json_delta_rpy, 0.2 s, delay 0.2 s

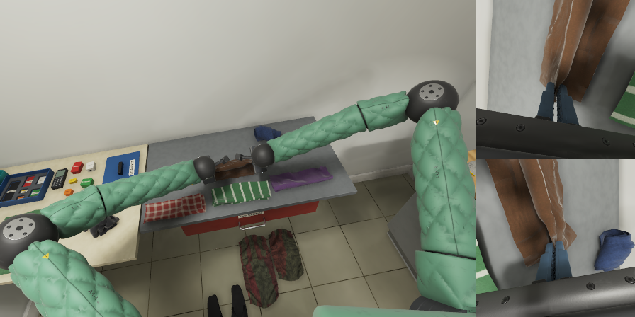R 815 -61 809, 58 -1 -82, 81 -10 58, 3. L 832 142 808, 57 -10 -81, -82 3 -58, 7. Base. Camera 145 148 1645, 64 -13 -75, -28 -96 -7

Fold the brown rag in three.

{"right": {"position": {"x": -6.6, "y": -0.7, "z": -8.9}, "rotation": {"roll": 0.3, "pitch": -2.0, "yaw": 0.0}, "grip": 0.00}, "left": {"position": {"x": -7.5, "y": -0.1, "z": -8.5}, "rotation": {"roll": -0.2, "pitch": -1.9, "yaw": -0.1}, "grip": 0.04}}
